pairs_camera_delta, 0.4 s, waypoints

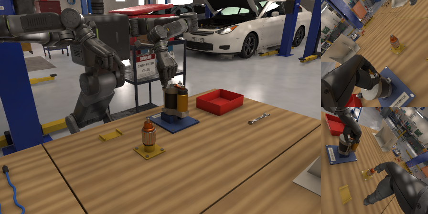R -195 -120 893, 2 92 39, 97 8 -22, 93, tips 15 -7 124, 23 101 125, 6 101 126, -10 40 66, -21 39 60. L 16 -103 1055, 1 92 39, -41 -35 84, 1, tips 15 -35 124, 16 -58 125, 7 -44 65, -9 -41 57, -21 -40 52. Base. Camera 1312, -2 -92 -39

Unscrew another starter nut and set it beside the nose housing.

R: position x=+0 y=+0 z=+0 rotation rx=+0.6 ry=+0.2 rz=-0.5 grip=-1 thumb thumb_x=+0 thumb_y=+0 thumb_z=-1 index index_x=+0 index_y=+0 index_z=+0 middle middle_x=+0 middle_y=+0 middle_z=+0 ring ring_x=+0 ring_y=+0 ring_z=+1 little little_x=+0 little_y=+0 little_z=+1 | L: position x=-1 y=+0 z=+0 rotation rx=-0.5 ry=-47.8 rz=-20.5 grip=-1 thumb thumb_x=+1 thumb_y=-12 thumb_z=-4 index index_x=+3 index_y=+15 index_z=-5 middle middle_x=+0 middle_y=-1 middle_z=-3 ring ring_x=-1 ring_y=-1 ring_z=-2 little little_x=+0 little_y=-1 little_z=-1 | base forward=+0 left=-1 turn_left=+0.0
